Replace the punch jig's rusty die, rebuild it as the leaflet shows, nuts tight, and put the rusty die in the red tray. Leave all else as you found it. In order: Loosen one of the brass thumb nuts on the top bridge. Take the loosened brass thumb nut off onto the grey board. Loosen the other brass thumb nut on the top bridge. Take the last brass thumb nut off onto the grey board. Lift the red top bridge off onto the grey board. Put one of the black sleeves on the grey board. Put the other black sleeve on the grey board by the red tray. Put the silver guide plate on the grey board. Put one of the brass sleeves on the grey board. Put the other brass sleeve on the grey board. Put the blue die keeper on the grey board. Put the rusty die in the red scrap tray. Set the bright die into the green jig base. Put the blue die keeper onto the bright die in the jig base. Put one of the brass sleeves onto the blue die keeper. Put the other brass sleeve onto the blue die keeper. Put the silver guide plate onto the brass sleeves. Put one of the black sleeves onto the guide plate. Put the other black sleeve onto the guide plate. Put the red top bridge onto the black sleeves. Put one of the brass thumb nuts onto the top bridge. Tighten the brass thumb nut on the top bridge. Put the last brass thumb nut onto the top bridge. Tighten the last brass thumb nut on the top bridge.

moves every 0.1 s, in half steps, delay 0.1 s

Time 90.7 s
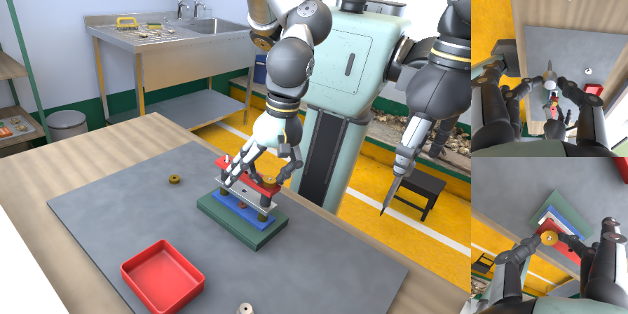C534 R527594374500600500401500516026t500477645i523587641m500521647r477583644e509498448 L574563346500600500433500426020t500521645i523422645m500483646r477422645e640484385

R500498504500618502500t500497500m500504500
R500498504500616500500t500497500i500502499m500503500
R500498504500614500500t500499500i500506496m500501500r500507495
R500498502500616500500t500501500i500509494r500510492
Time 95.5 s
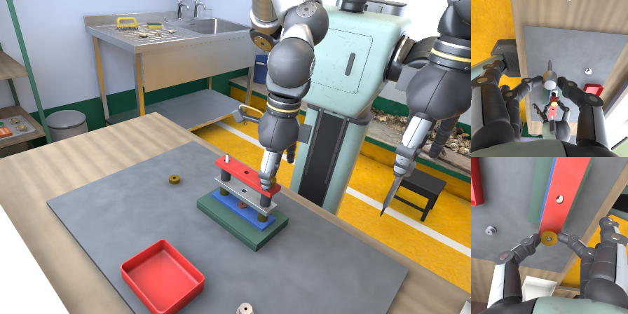C534 R527594374500600500517500599025t500477645i523581644m500520646r477588641e517491450 L574563346500600500433500426020t500521645i523422645m500483646r477422645e640484385

R500498504500388500500i500498501e500504496
R500498504500388498500e502504496
R498498504500386498500e504502498
R498498504500388500500e502504496
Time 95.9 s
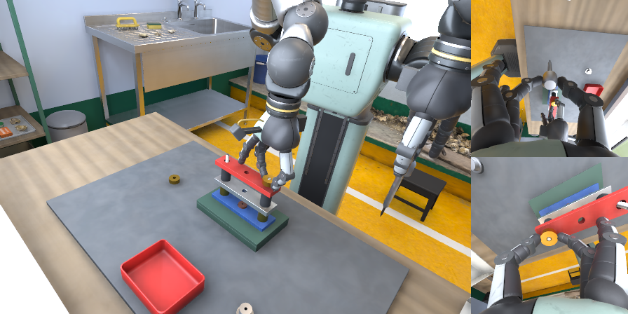C534 R527594374500600500429500571025t500477645i523579645m500520646r477588641e517491450 L574563346500600500433500426020t500521645i523422645m500483646r477422645e640484385

R500498504500386500500e502504496
R500498504500384498500e500506496
R500498504500386498500e502504496
R500498502500386500500e504504496
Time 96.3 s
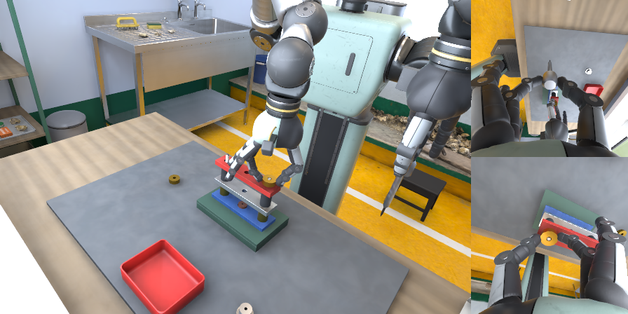C534 R527594374500600500400500504025t500477645i523578645m500520646r477588641e517491450 L574563346500600500433500426020t500521645i523422645m500483646r477422645e640484385

R500498502498396500500
R500498504500440500500
R498498504500480500500
hold
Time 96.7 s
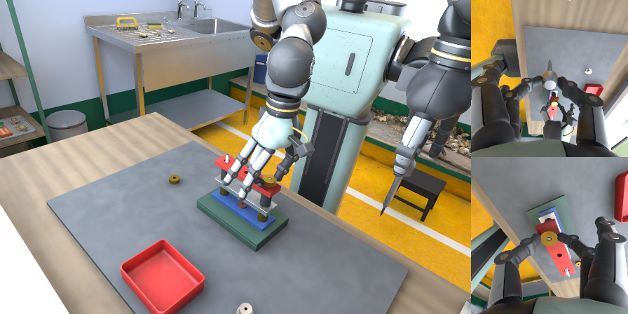C534 R527593374500600500415500448025t500477645i523578645m500520646r477588641e519491450 L574563346500600500433500426020t500521645i523422645m500483646r477422645e640484385

hold
Rt500507498m500489497
hold
Rt500503499m500495499r500501500
R500500504500502500500t500499500m500499500
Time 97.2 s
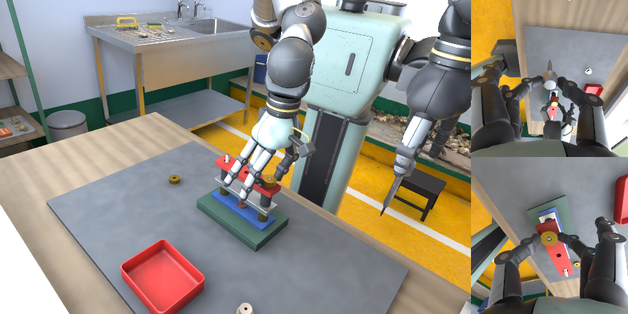C534 R527593374500600500415500448026t500477645i523578645m500520647r477588641e519491450 L574563346500600500433500426020t500521645i523422645m500483646r477422645e640484385

R500500502500534500500m500501500e471522488
R500498504500580500500t500499500e445542481
R498498504500610500500t500499500m500501500r500499501
R498498504500618502500r500498502
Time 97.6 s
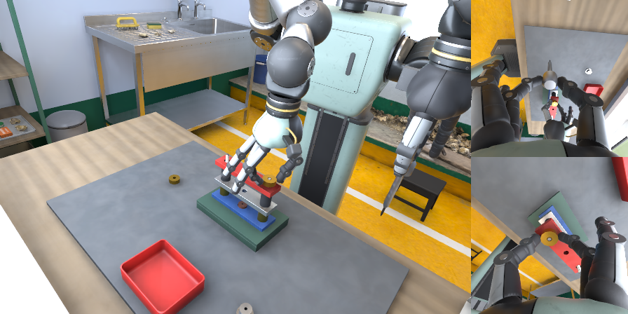C534 R527594374500600500400500497028t500476645i523578645m500521647r477588640e511496448 L574563346500600500433500426020t500521645i523422645m500483646r477422645e640484385

R500498504500618502500r500499501
R502498504500616502500
R500498504498618500500i500504498m500502500r500504498
R500498504498616500500i500513492r500508495
